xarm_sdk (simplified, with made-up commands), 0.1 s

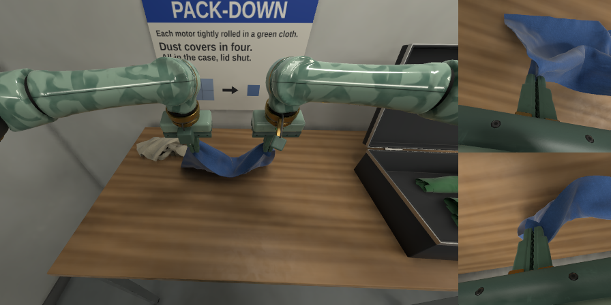R 532 -109 212, 25 1 -97, -2 100 1, 2. L 533 97 209, 24 0 -97, 1 -100 0, 2. Base. Head 0 43. Camera 167 -1 530, 73 0 -68, 0 -100 0
right.set_servo_cartesian([531.8, -109.0, 211.7, 179.6, 14.6, -179.1])
right.set_gripper_position(14)
left.set_servo_cartesian([532.5, 96.9, 208.7, 179.8, -13.9, 0.7])
left.set_gripper_position(15)
base.move(0.0, 0.0, 0.0)
head.move(0.1, 43.0)

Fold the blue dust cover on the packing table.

right.set_servo_cartesian([533.1, -108.5, 211.1, 179.7, 14.5, -179.1])
right.set_gripper_position(23)
left.set_servo_cartesian([533.8, 97.6, 207.8, 179.7, -13.8, 0.8])
left.set_gripper_position(23)
base.move(-22.0, -15.5, 0.1)
